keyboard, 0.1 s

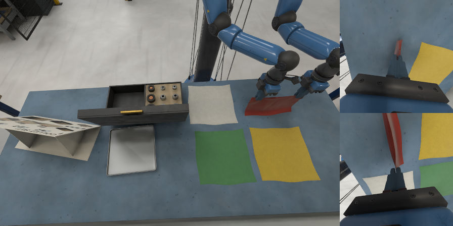R 416 658 419, 0 100 -6, 4 -6 -100, 3. L 613 657 427, 0 100 -6, 5 -6 -100, 3. Base. Camera 788, -3 89 46, 100 4 0

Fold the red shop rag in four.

R> d1 r6 s9 z3 L> d1 r6 s9 z3
